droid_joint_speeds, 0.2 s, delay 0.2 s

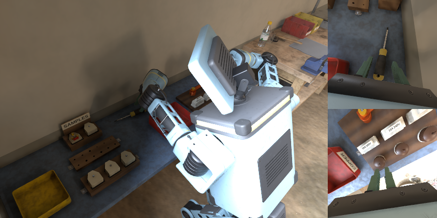R joints 125 60 -80 134 103 -99 93, 362 -240 155, 0 0 -100, -30 -95 0, 15. L joints 127 -5 -122 55 -88 95 -44, 617 104 54, 10 58 -81, 99 -16 1, 54. Torso joints 391. Base. Camera -182 706 973, 51 -52 -68, -66 -75 7

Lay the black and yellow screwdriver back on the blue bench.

[0.00, 0.00, 0.00, 0.00, 0.00, 0.00, 0.00, 0.86, 0.23, 0.02, 0.11, -0.01, 0.08, 0.20, -0.14, 0.28, 0.000, 0.000, 0.000, 0.00]
